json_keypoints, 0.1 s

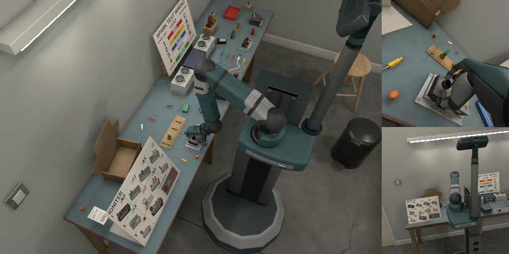R 3 -367 41, -4 -1 -100, -13 -99 1, 15, tips 15 25 107, 19 66 109, 7 45 63. Base. Camera 933 35 1614, -52 -24 -82, -41 91 0
{"arm": {"points": [8.1, -366.4, 161.0, 5.1, -349.5, 40.9, 0.5, -384.6, 41.3], "thumb": [14.9, 24.8, 107.2], "index": [18.7, 65.6, 108.6], "middle": [6.6, 44.8, 62.7]}, "base": [0.0, 0.0, 0.000]}

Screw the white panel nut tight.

{"arm": {"points": [-2.3, -365.5, 157.9, 6.5, -357.4, 38.1, 1.1, -377.1, 38.1], "thumb": [18.4, 36.6, 101.7], "index": [20.6, 49.5, 101.0], "middle": [6.6, 44.9, 62.7]}, "base": [0.1, 0.0, 0.001]}
